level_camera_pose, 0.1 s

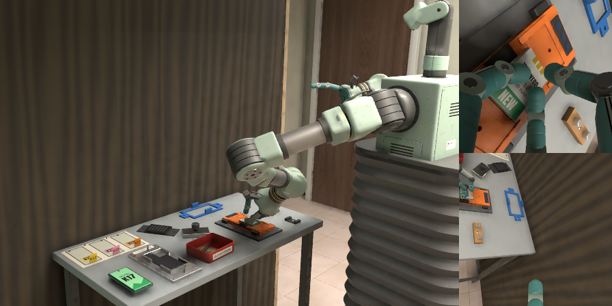R 343 258 1724, -92 32 -22, -27 -13 95, 142, tips 0 -82 147, 71 41 147, -71 41 147. L 76 604 1510, -52 68 52, -49 -73 47, 16, tips 0 18 147, 14 -6 145, -14 -7 145. Camera 648, 0 25 97, 100 -1 0
R586565681408532478473487595142t500500500i500500500m500500500 L519651627448568552451427547016t500500500i500500500m500500500

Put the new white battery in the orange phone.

L519647627448568552451427547046t500513500i518484502m482485502
